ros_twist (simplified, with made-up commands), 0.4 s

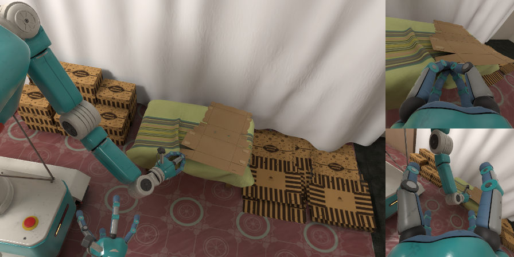R 457 -71 445, -31 94 -15, 90 25 -35, 126, tips 0 -73 123, 72 0 123, 0 72 123, -72 0 123. L 592 293 226, 50 83 -24, 52 -7 85, 0, tips 0 5 122, 6 0 122, 0 -6 123, -6 0 122. Camera 661 -401 1263, -4 63 -78, 99 15 7

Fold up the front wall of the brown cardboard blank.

right_twist: {linear: {x: 0.000, y: 0.000, z: 0.000}, angular: {x: 0.00, y: 0.00, z: 0.00}}
right_gripper: {position: 0.126}
right_thumb: {thumb_x: 0.000, thumb_y: 0.000, thumb_z: 0.000}
right_index: {index_x: 0.000, index_y: 0.000, index_z: 0.000}
right_middle: {middle_x: 0.000, middle_y: 0.000, middle_z: 0.000}
right_ring: {ring_x: 0.000, ring_y: 0.000, ring_z: 0.000}
left_twist: {linear: {x: 0.002, y: 0.002, z: 0.006}, angular: {x: -0.07, y: -0.11, z: 0.02}}
left_gripper: {position: 0.000}
left_thumb: {thumb_x: 0.000, thumb_y: 0.000, thumb_z: 0.000}
left_index: {index_x: 0.000, index_y: 0.000, index_z: 0.000}
left_middle: {middle_x: 0.000, middle_y: 0.000, middle_z: 0.000}
left_ring: {ring_x: 0.000, ring_y: 0.000, ring_z: 0.000}
